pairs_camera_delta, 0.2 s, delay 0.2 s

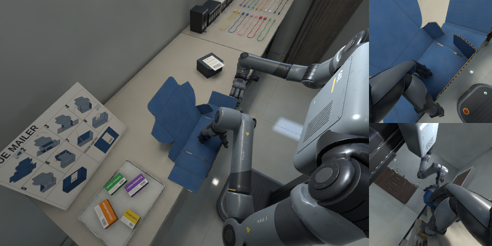R 279 -106 957, -22 95 21, -31 14 -94, 63, tips 17 7 124, 27 86 125, 6 86 125, -16 86 121. L 143 82 810, 31 71 63, 69 28 -66, 86, tips 17 5 123, 28 -96 126, 6 -101 124, -18 -103 121. Base. Camera 1565, -4 -55 -84

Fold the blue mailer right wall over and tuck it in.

R: position x=-1 y=+0 z=+1 rotation rx=+0.0 ry=+0.1 rz=-0.1 grip=+1 thumb thumb_x=+0 thumb_y=+0 thumb_z=+0 index index_x=+0 index_y=+0 index_z=+0 middle middle_x=+0 middle_y=+0 middle_z=+0 ring ring_x=+0 ring_y=+0 ring_z=+0 | L: position x=+5 y=+10 z=+10 rotation rx=-1.9 ry=+3.0 rz=-1.1 grip=+9 thumb thumb_x=+0 thumb_y=+0 thumb_z=+0 index index_x=+1 index_y=-6 index_z=-1 middle middle_x=+0 middle_y=-16 middle_z=-1 ring ring_x=+0 ring_y=+0 ring_z=+0 | base forward=+0 left=+0 turn_left=+0.0
